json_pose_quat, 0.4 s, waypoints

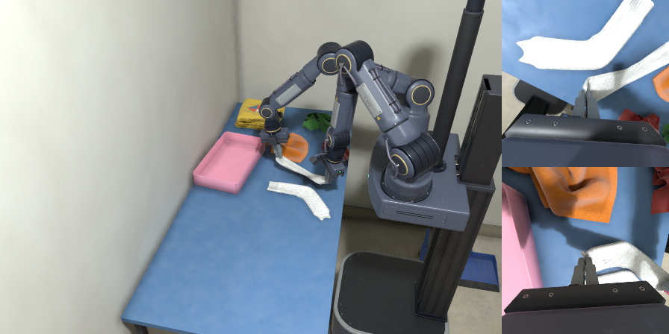R 546 -122 77, -19 0 -98, -98 -1 19, 2. L 324 -9 76, 11 -16 -98, 55 -81 20, 2. Base. Camera 206 1350 1159, 24 -76 -60, -96 -28 -3
{"right": {"position": [0.546, -0.122, 0.077], "rotation": [0.069, 0.706, -0.702, -0.069], "gripper": 0.002}, "left": {"position": [0.324, -0.009, 0.076], "rotation": [0.094, 0.951, 0.294, 0.029], "gripper": 0.002}, "base": [0.000, 0.000, 0.000]}

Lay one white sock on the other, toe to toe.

{"right": {"position": [0.534, -0.045, 0.114], "rotation": [0.125, 0.698, -0.694, -0.123], "gripper": 0.000}, "left": {"position": [0.310, 0.069, 0.114], "rotation": [0.164, 0.941, 0.290, 0.049], "gripper": 0.000}}
